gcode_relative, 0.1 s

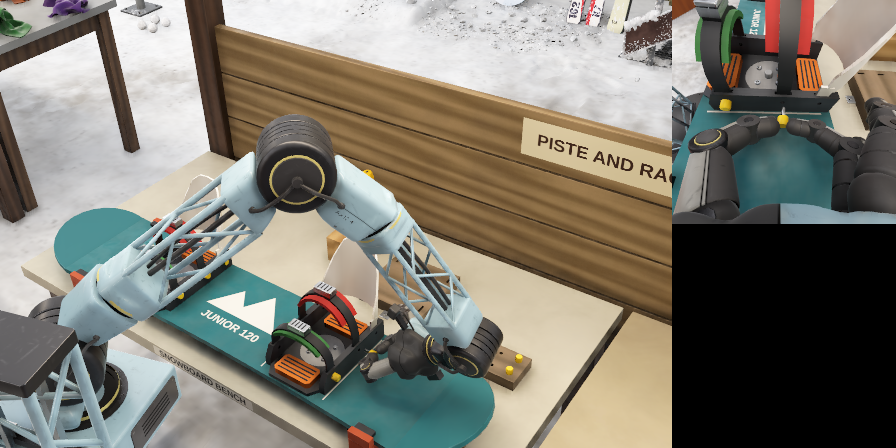R 434 -397 95, 30 76 -57, 94 -33 5, 7, tips 0 -18 158, 30 109 168, 0 13 160, -30 109 168. Base. Camera -652 -810 1239, 75 33 -58, 36 -93 -6

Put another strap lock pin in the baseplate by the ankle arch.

G91 G1 X0.2 Y0.4 Z-1.0 A0.0 B0.0 C0.0 S0.0
